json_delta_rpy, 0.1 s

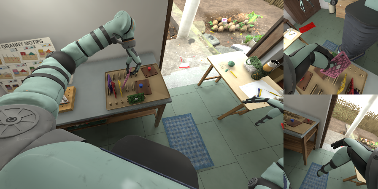R 421 -338 175, -15 40 -90, 94 34 0, 81, tips 13 -10 103, 18 89 104, 3 90 105. L 433 220 214, -46 31 -83, -1 94 35, 2, tips 13 -32 104, 17 -47 105, 3 -46 106. Base. Head 20 54. Camera 104 25 617, 48 20 -85, 34 -94 -3

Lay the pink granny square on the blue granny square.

{"right": {"position": {"x": 0.0, "y": 0.3, "z": 0.1}}, "left": {"position": {"x": -11.9, "y": 24.3, "z": -1.1}, "rotation": {"roll": 2.3, "pitch": 1.0, "yaw": 0.7}, "grip": 0.00}}
